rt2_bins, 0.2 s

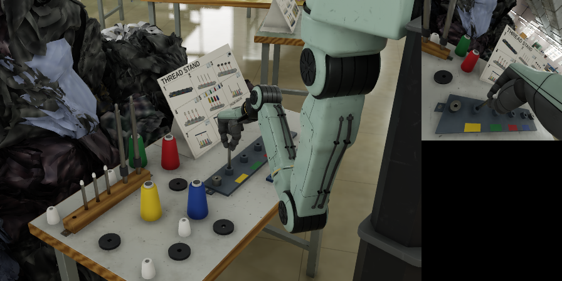R 555 -238 883, 10 -2 -99, 97 -23 11, 0, tips 13 46 148, 22 65 149, 8 54 76, -13 52 67. Camera -335 761 1695, 60 -62 -51, -72 -69 -1

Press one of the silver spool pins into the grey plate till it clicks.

0 128 128 133 128 128 128 255 128 128 128 128 128 128 128 128 128 128 128 128
